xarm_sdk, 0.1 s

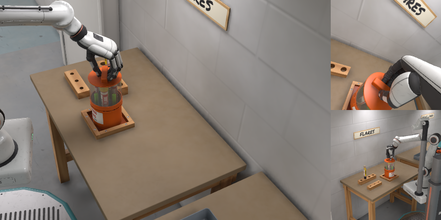R 487 183 256, 0 0 -100, 100 -4 0, 18, tips 22 48 176, 30 88 178, 6 87 177, -18 84 173, -39 86 155. Camera 409 -1142 1192, 18 74 -65, 98 -20 5
arm.set_servo_cartesian([487.2, 183.4, 256.0, 179.8, 0.1, 87.8])
arm.set_gripper_position(112)
arm.move_thumb(22.4, 48.1, 176.1)
arm.move_index(30.3, 88.1, 177.8)
arm.move_middle(6.1, 86.6, 177.4)
arm.move_ring(-17.7, 84.3, 172.8)
arm.move_little(-39.0, 85.8, 155.2)

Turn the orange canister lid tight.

arm.set_servo_cartesian([487.5, 183.6, 257.4, 180.1, 0.6, 71.5])
arm.set_gripper_position(19)
arm.move_thumb(23.5, 76.3, 166.0)
arm.move_index(28.8, 72.8, 172.8)
arm.move_middle(6.4, 79.4, 174.2)
arm.move_ring(-17.1, 79.3, 171.1)
arm.move_little(-39.4, 85.9, 155.2)
